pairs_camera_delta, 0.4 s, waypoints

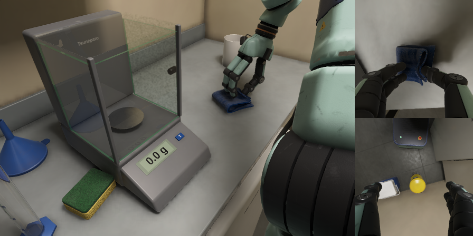R 680 32 376, 2 79 61, -51 -52 68, 152, tips 0 -92 177, 15 90 178, -15 90 178. L 200 -90 759, -29 84 46, 85 1 53, 36, tips 0 30 176, 15 -29 178, -15 -29 178. Camera 444, -2 -79 -61

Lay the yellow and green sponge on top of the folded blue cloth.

R: position x=+0 y=+0 z=+0 | L: position x=+0 y=-9 z=-10 rotation rx=+0.1 ry=+0.3 rz=-0.4 grip=-2 thumb thumb_x=+0 thumb_y=+0 thumb_z=+0 index index_x=+0 index_y=+0 index_z=+0 middle middle_x=+0 middle_y=+0 middle_z=+0
